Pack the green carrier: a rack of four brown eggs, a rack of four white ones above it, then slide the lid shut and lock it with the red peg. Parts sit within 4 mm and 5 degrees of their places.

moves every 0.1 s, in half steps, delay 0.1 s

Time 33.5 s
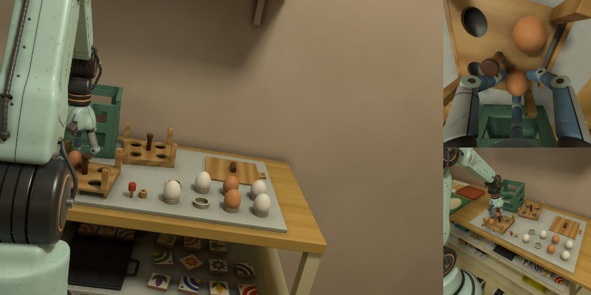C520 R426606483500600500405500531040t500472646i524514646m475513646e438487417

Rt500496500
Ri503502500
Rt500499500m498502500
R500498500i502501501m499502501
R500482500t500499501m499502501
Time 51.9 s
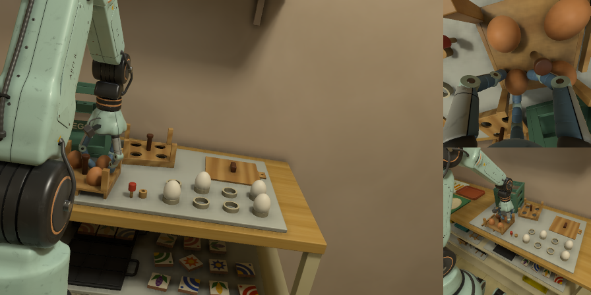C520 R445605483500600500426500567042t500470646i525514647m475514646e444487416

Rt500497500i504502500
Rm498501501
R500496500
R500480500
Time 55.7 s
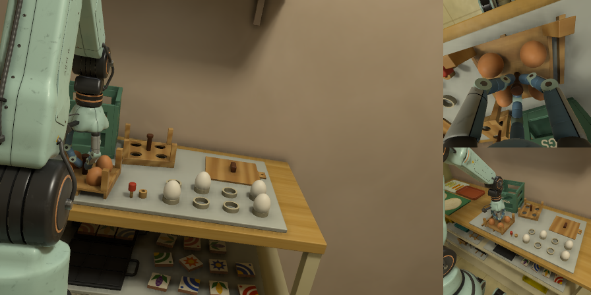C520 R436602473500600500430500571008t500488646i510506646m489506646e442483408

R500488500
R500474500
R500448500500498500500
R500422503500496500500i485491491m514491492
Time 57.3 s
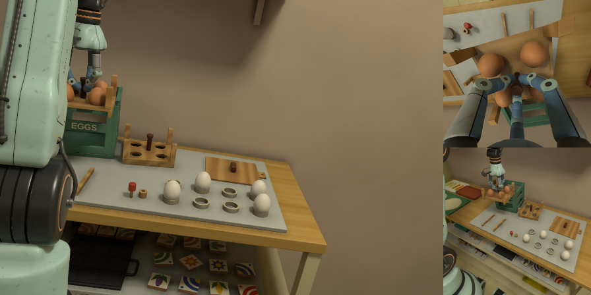C520 R427559492501600496418503558008t500488646i510506646m490506646e440483409

hold
R500498500
hold
R498500504497498500500
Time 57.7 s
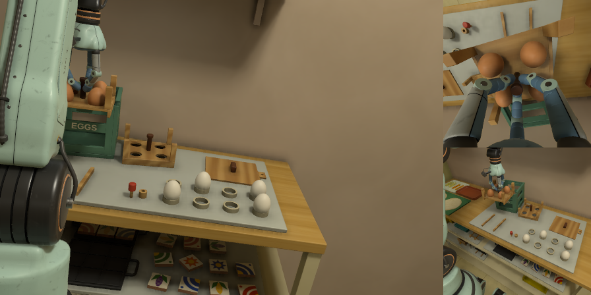C520 R426559492501600496418502558008t500488646i510506646m490506646e440483409

R498504507
R498504510
R498500510499500498500
R499498511
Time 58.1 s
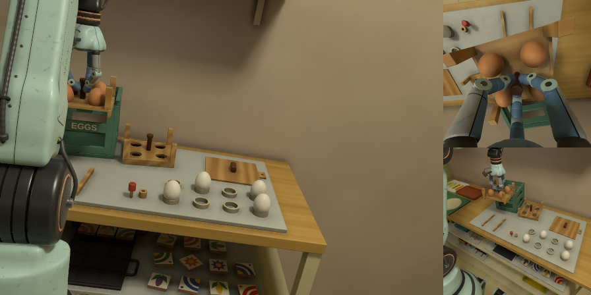C520 R426560494501600495418504557008t500488646i510506646m489506646e439485412

R499498511
R498498510
hold
hold
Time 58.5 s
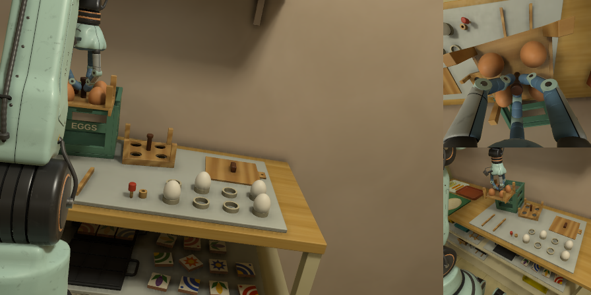C520 R426560496501600495418504557008t500488646i510506646m489506646e439486414

R500498503
R499500514
R495500531
R490502556
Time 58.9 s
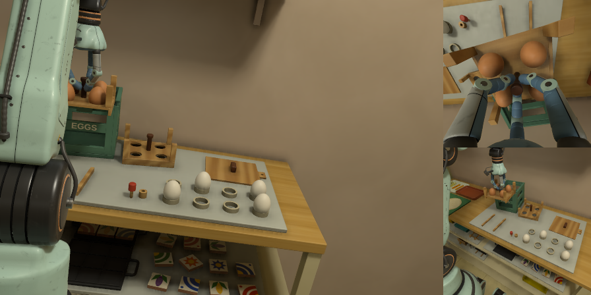C520 R425560499501600495418504557008t500488646i510506646m489506646e438488417

R486504578t500516491i482487487
R484504592
R484502598
R485500590
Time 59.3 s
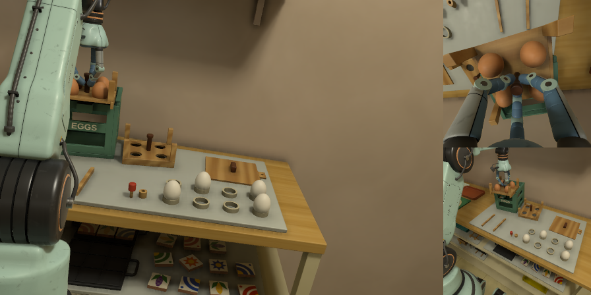C520 R422561516501600494418505557008t500488646i510506646m490506646e436497431

R487500577
R490498553503498500500
R495500528
R499504511
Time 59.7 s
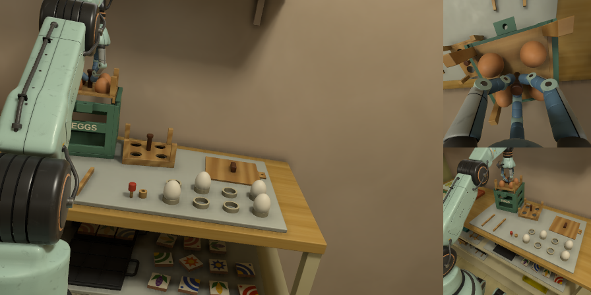C520 R420562530501600494417504556008t500488646i510506646m490506646e432519449

R500512503504500502500
R500518497
R500516494506500500500
R500524497
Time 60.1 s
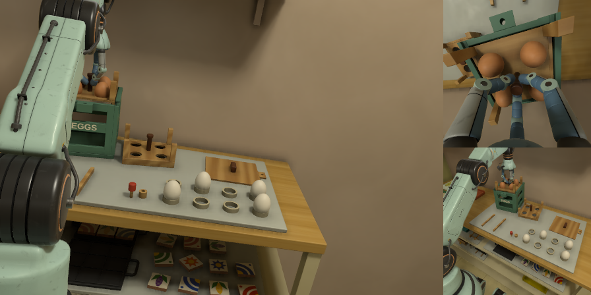C520 R420565530501600496417503556008t500488646i510506646m490506646e433518449

R500536500500500500500
R500558500
R500578500498500501500
R500586500498500501500
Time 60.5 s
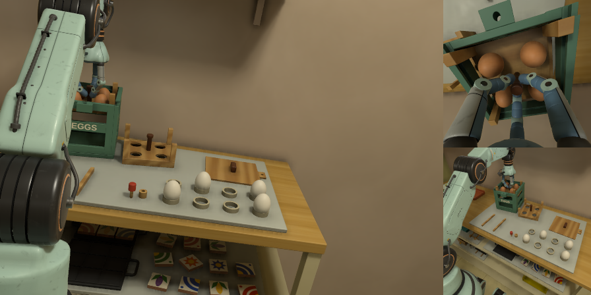C520 R420576530501600497417502556008t500488646i510506646m490506646e433515446

R500582500497500500500
R500578500
R500566500
R502546499498500501500
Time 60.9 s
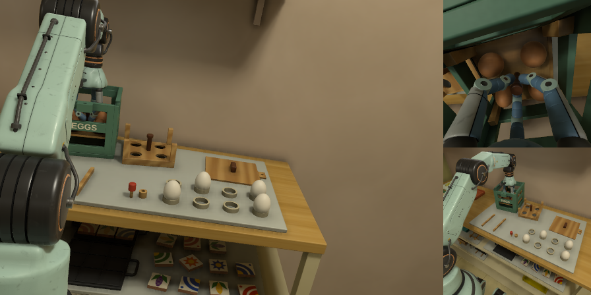C520 R420596530501600495417503556008t500488646i510506646m490506646e433518449

R500524500
R500508500500500500500
hold
hold
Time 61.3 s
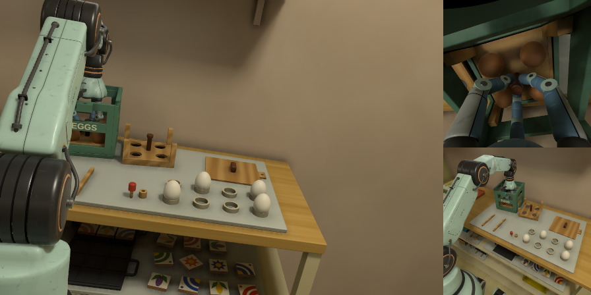C520 R420599530500600494417503556008t500488646i510506646m490506646e433519449

R500500500t500508496i491494495m509494495
Rt500501500i499500500m500499500
Rt500498500i502501500m498501500
Rt500496500i503502500m497502500
Rt500494499i506503499m495503499
Rt500494500m494503500
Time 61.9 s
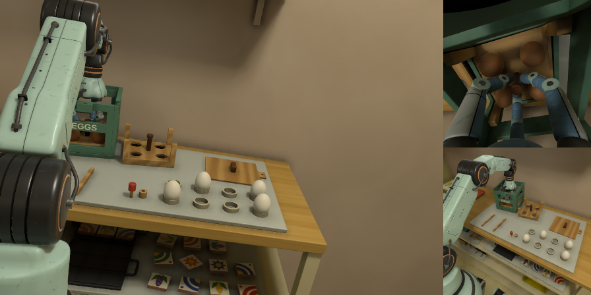C520 R420599530500600495417503556016t500483646i513508646m486508646e433519449

Rt500497500i504502500m496502500
Rm498501501
R500494500
R500484500
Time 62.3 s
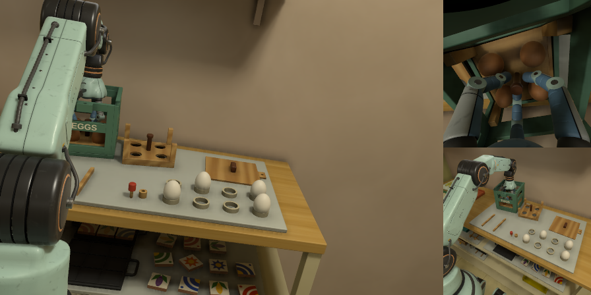C520 R420599530500600494417503556024t500480647i517510646m482510646e433519449

R500474500
R499470498
R499458498503500500500
R502438499
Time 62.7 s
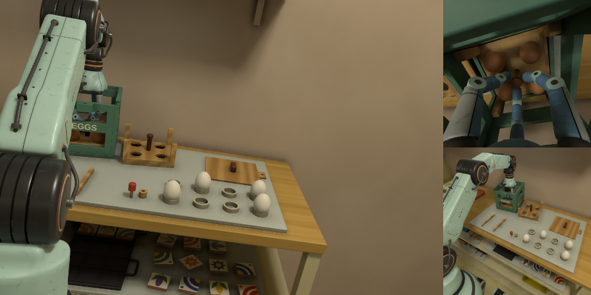C520 R420593530500600495417503556024t500480647i517510646m482510647e433518449

R502420499503502500500
R502410499506502500500
R500412494
R502424487503500500500
